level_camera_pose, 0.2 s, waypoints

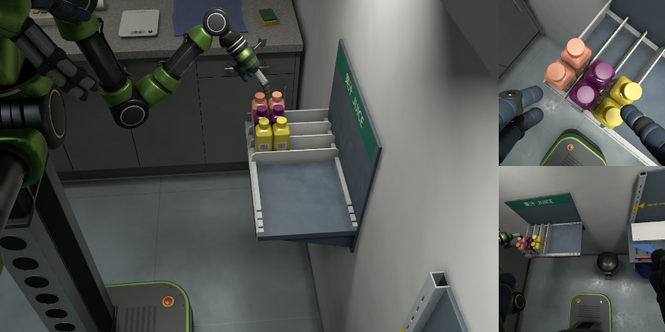R -235 386 590, 61 75 26, 20 17 -97, 126, tips 0 -75 146, 12 74 147, -12 74 147. L 21 906 1198, 30 92 25, 61 1 -79, 74, tips 0 46 145, 12 -45 147, -12 -45 147. Base. Camera 2090, 0 73 69, 100 0 0
R441596398561575526520517403126t500500500i500500500m500500500 L505726550530592525561501421074t500500500i500500500m500500500 B500500500

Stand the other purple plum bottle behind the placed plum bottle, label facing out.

done
